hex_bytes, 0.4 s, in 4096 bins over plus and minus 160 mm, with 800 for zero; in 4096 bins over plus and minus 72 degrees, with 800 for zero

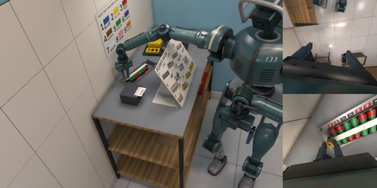R -232 992 1259, -1 100 -8, 84 6 54, 23. L 280 821 595, 0 100 0, 75 0 -66, 110. Base. Camera 1044, -9 68 73, 99 13 0

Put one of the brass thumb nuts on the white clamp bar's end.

8008008107FD7F794ADFA800800800800800800000800800800
